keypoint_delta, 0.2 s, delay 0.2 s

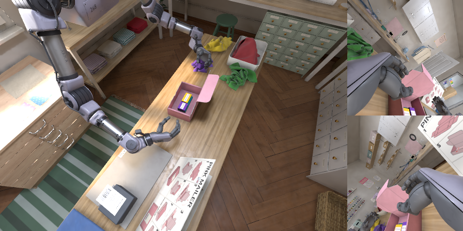R -19 697 368, 46 0 89, 89 1 -46, 34, tips 15 22 125, 23 71 125, 5 71 125, -13 72 122, -33 72 109. L 166 697 784, -35 0 -94, -94 -1 35, 34, tips 15 -22 124, 23 -72 125, 5 -71 126, -13 -72 122, -33 -72 110. Base. Camera 1669, -2 87 50, 100 2 0

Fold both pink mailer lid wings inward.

R573498489490500501484507511t500500499i500500500r500500500l500500500 L555500456484496509489504500t500500500i500500500m500500500r500500500l500500500
